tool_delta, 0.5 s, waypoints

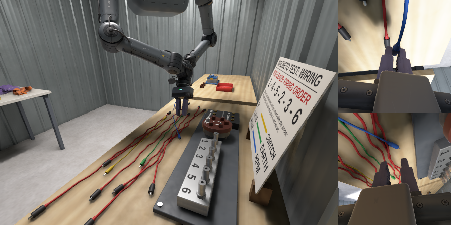R 52 292 691, -10 86 -50, 86 -18 -48, 23. L 104 316 1066, 12 96 25, -75 -8 66, 11. Base. Camera 396, -1 39 92, 100 2 0

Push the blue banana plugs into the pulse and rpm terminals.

R509485539480483438500 L500500500500500500490 B500500500
